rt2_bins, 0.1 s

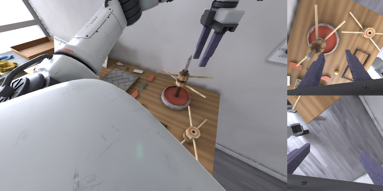R 470 -215 290, 0 0 -100, 93 -37 0, 128. L 538 228 346, 0 -1 -100, -58 -81 1, 54. Base. Head 53 49. Camera 117 62 557, 40 53 -75, 80 -61 0

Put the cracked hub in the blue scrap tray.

0 128 128 128 128 128 128 0 138 141 132 128 128 120 153 128 128 128 128 128
